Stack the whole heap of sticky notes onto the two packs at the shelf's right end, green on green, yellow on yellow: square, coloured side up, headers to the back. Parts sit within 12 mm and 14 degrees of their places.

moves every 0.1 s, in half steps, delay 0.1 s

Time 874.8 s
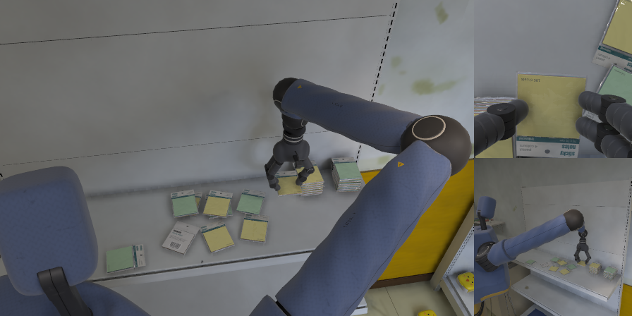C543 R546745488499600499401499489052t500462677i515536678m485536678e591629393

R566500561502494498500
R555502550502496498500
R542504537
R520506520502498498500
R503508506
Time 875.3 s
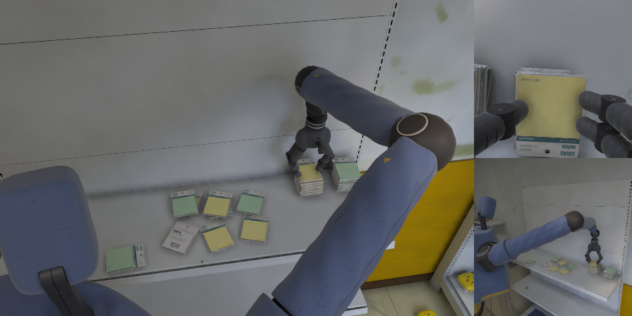C543 R563746503499600499401499485052t500462677i515536678m485536678e588632399

R496508498
R496506496
R496502498500500498500
hold
hold
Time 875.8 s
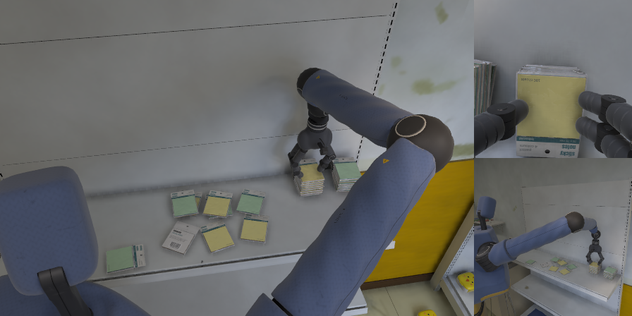C543 R564748504500600500401500484052t500462677i515536678m485536678e588633399

hold
Rt500509498i500494499m500494499
R496498498t500503499i500499499m500498499
R496494498t500497500i500504500m500504500
R496488498t500494500i500506500m500506500
R496480498
R496474498e490488503
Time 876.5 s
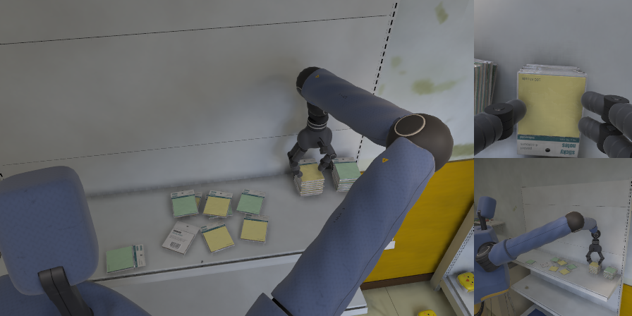C543 R564747504500600500401500484060t500458676i515540678m485540678e587633399

R496468498t500499500i500501500m500501500
R492464497
R473472491500504500500
R449484485500508500500
R426498476500510500500
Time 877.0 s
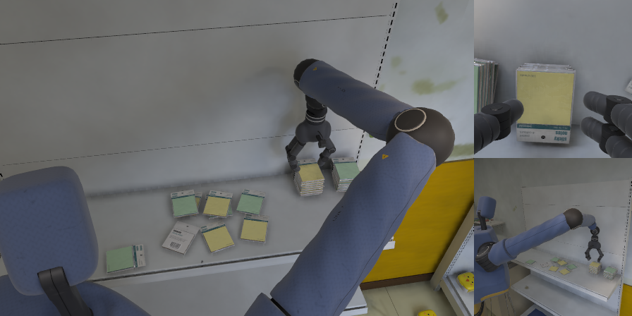C543 R561740503500600500401500486063t500456676i515542678m485542678e586628398

R411504471500510500500
R399514467500512500500e488506515
R393520465500514500500
R387526464498514500500
R383530464498514500500
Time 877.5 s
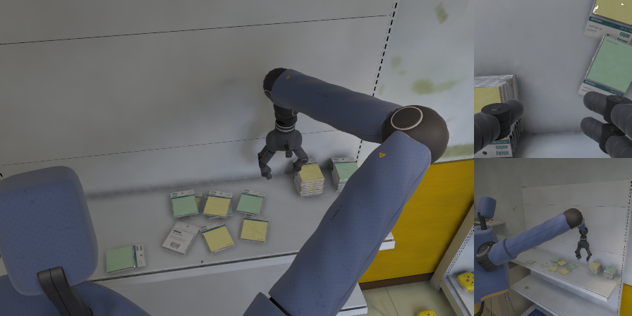C543 R536744495501600501400501497063t500456676i515542678m485542678e584629400

R381532464500514502500e476524534
R383534462500514502500e472522533
R385532462500512502500e466524539
R389532462500512500500e466528541
R397528465500512502500e464526539
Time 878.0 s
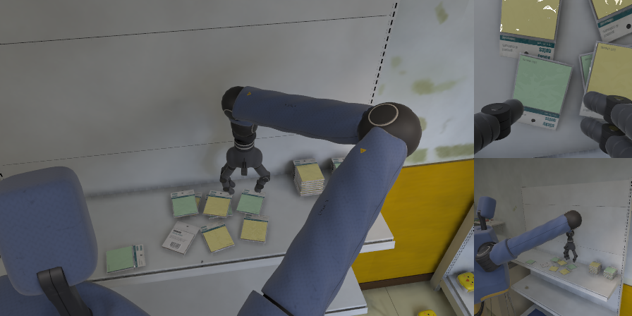C543 R505753486501600500400501510063t500456676i515542678m485542678e576633409

R407528468500512502500
R422522474500510502500
R438518480500508500500
R463516488
R484518494
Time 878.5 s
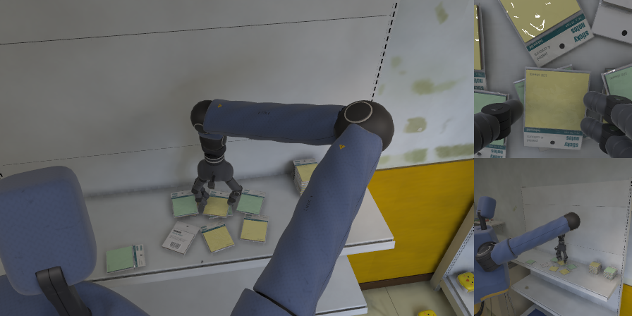C543 R485760480501600500402501519063t500456676i515542678m485542678e567638418

R498516498
R500512498
hold
hold
Rt500504500
R496498500t500512500
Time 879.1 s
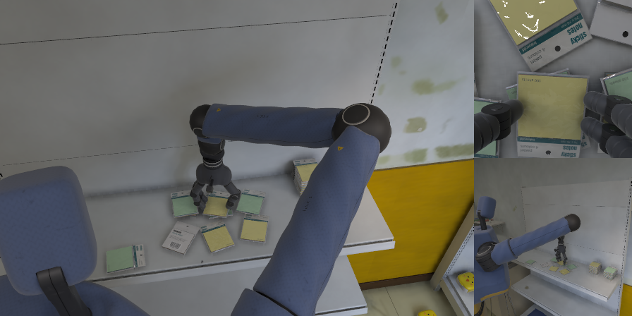C543 R485763480501600500402501519063t500457676i515542678m485542678e566641419

hold
Rt500500499i500499500m500498500
Rt500502499i500493500m500493500
R496498498t500504499i500492499m500492499
R496496498i500493499m500492499
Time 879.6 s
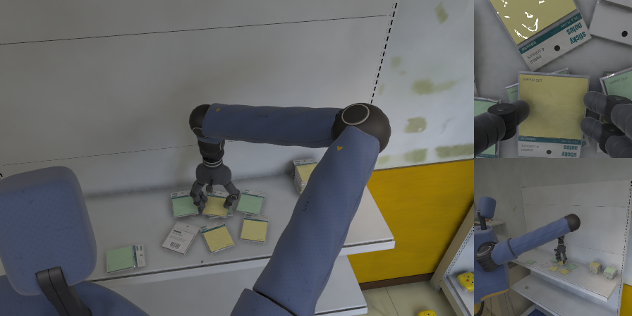C543 R484763480501600500402501519055t500463676i515541678m485541678e566641420

R498494498t500506499i500494499
R498490500t500507498m500494499
R496484500t500508498i500494499
R496476498t500509498i500493499m500493499
R500468498m500492499e501482492
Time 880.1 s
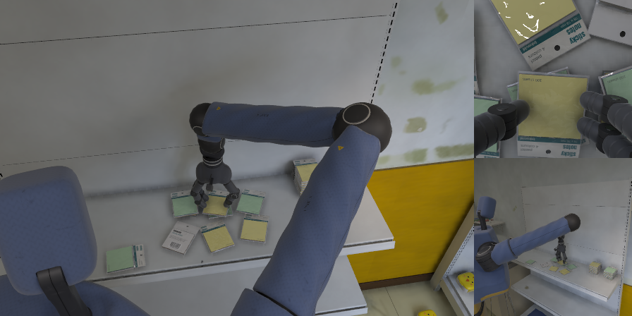C543 R485761480501600500402501519052t500463676i515538678m485538678e567640419

R522466504500498500500e510478485
R545466513498494500500
R568466519500490500500
R582466525500488500500
R594466528500488500500
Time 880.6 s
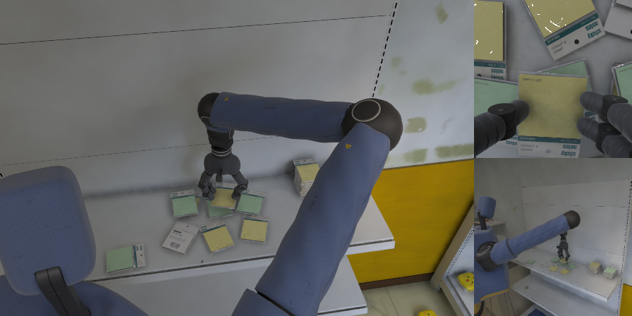C543 R494753482501600500401501515052t500463676i515538678m485538678e571634414

R599468530500488500500e536486465
R605470533500486500500e534484465
R609472533500486498500e531488469
R611476532500486498500e529494473
R611480534500486498500e523496476
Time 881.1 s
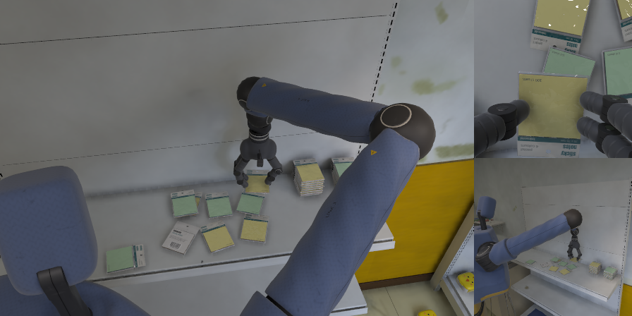C543 R522746491500600500400500503052t500463676i515538678m485538678e581630404

R609484533500486498500e518500482
R603490533502488498500e513502489
R595494532502488498500
R585498529500488498500
R574500526500490498500
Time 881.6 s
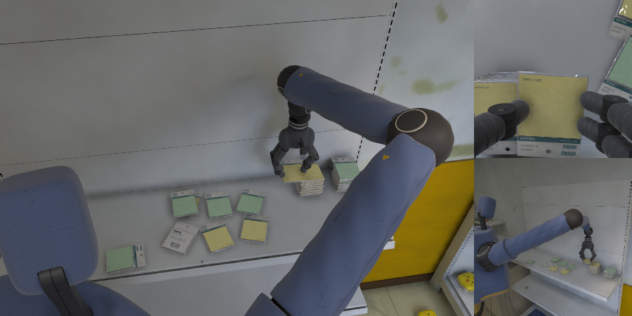C543 R551743499499600500401499490052t500463676i515538678m485538678e586629398

R556502522502492498500
R529506511
R506508503
R496508498
R494506497
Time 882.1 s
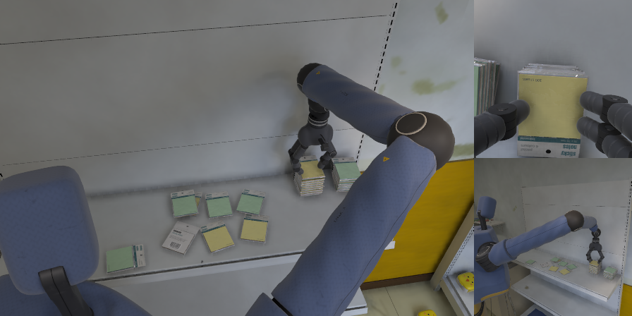C543 R564745504500600500401500484052t500463676i515538678m485538678e587631399

hold
hold
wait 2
R496496498t500506499i500495499m500495499
R496492498t500499500i500501500m500501500
R496486498t500494500i500504500m500504500
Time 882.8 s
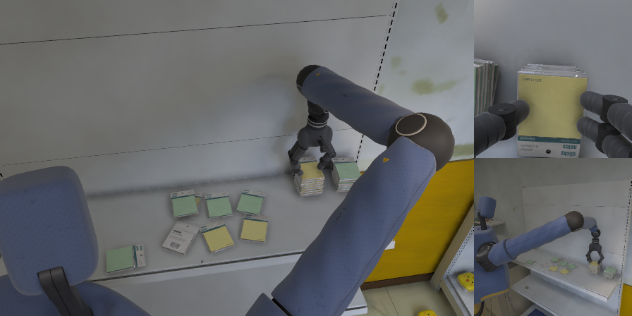C543 R564746504500600500401500484052t500463676i515538678m485538678e588632399

R496480498t500493500i500505500m500505500
R496474498
R496468500i500501500m500502500e487486505
R492464499
R473468493
